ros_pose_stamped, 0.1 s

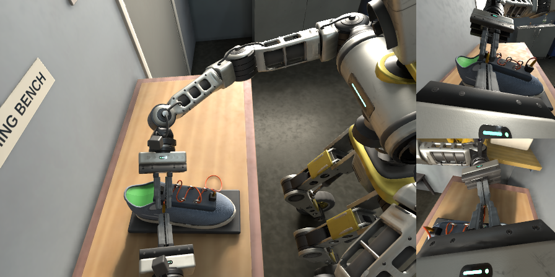R 579 146 175, 5 89 -46, 94 11 32, 12. L 581 178 155, 14 -99 -9, -94 -10 -32, 2. Base. Camera 412 414 740, 7 -62 -78, -99 5 -13
right_pose: {position: {x: 0.5788, y: 0.1457, z: 0.1750}, orientation: {x: -0.506, y: -0.688, z: -0.437, w: 0.282}}
right_gripper: {position: 0.0125}
left_pose: {position: {x: 0.5810, y: 0.1778, z: 0.1548}, orientation: {x: 0.472, y: -0.569, z: 0.573, w: 0.353}}
left_gripper: {position: 0.0017}
base: {forward: 0.0000, left: 0.0000, turn_left: 0.000}

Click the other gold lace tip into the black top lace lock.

right_pose: {position: {x: 0.5787, y: 0.1456, z: 0.1750}, orientation: {x: -0.506, y: -0.688, z: -0.437, w: 0.281}}
right_gripper: {position: 0.0005}
left_pose: {position: {x: 0.5810, y: 0.1777, z: 0.1548}, orientation: {x: 0.472, y: -0.570, z: 0.573, w: 0.352}}
left_gripper: {position: 0.0003}
